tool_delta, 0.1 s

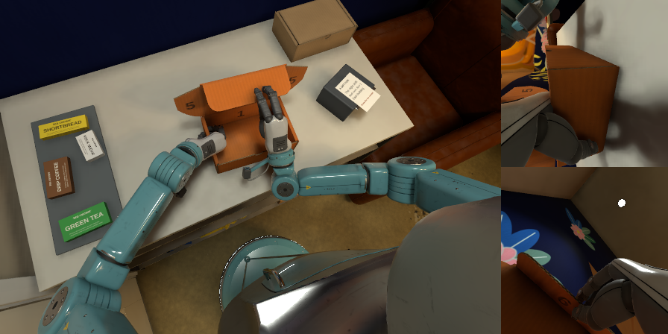R 63 504 342, -31 -6 95, 3 -100 -6, 0, tips 15 40 124, 22 52 125, 4 53 125. L -69 675 319, -24 69 68, -95 -1 -32, 4, tips 15 -38 124, 20 -57 125, 3 -57 125. Base. Camera 1454, 8 95 32, 100 -8 0

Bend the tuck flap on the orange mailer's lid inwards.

Rt504529485i497481490m501490495 L500500500500500500496t502478491i500513495m501510495 B500500500
